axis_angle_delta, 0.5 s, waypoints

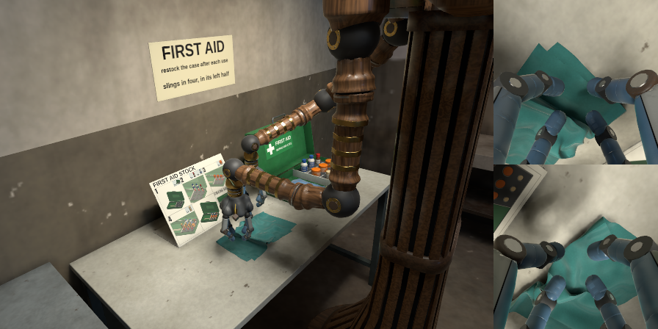R 586 17 898, 0 0 -100, -99 14 0, 44, tips 0 -32 179, 32 0 179, 0 32 179, -33 0 179. L 492 255 894, 0 0 -100, 14 99 0, 44, tips 0 32 179, 32 0 179, 0 -32 179, -32 0 179. Base. Camera -231 1122 1678, 56 -73 -40, -81 -59 -5

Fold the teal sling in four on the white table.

right position: -1.3 -5.1 -2.2; rotation: -0.10 -0.02 -0.99 33.9; gripper: 4.4; thumb: 0.0 0.0 0.0; index: 0.0 0.0 0.0; middle: 0.0 0.0 0.0; ring: 0.0 0.0 -0.1
left position: 8.9 1.1 -1.9; rotation: 0.08 0.02 -1.00 33.2; gripper: 4.5; thumb: 0.0 0.0 0.1; index: 0.1 0.0 0.1; middle: 0.0 0.0 0.0; ring: 0.0 0.0 0.0
base: 0.0 0.0 0.0
